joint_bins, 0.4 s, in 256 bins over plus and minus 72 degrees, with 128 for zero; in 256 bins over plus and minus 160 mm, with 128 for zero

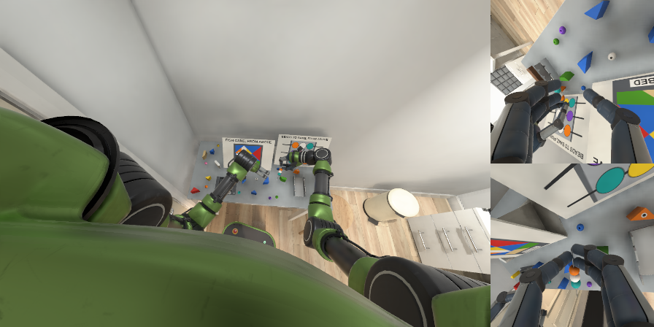R joints -2 12 74 62 -83 93, 540 -56 111, -2 37 -93, -11 -92 -37, 0, tips 0 -8 146, 12 8 147, -12 8 147. L joints -19 -10 110 -11 -78 -86, 445 42 145, 16 -58 -80, 43 77 -47, 33, tips 0 26 146, 12 -25 147, -12 -24 147. Torso joints 813. Base. Camera 92 20 957, 41 14 -90, 32 -95 0

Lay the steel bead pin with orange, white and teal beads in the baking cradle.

120 135 124 101 107 111 1 128 128 128 128 128 128 128 128 128 128 128 128 128 128 128 67 128 128 128 128 128 128 128 128 128 128 128 128 128
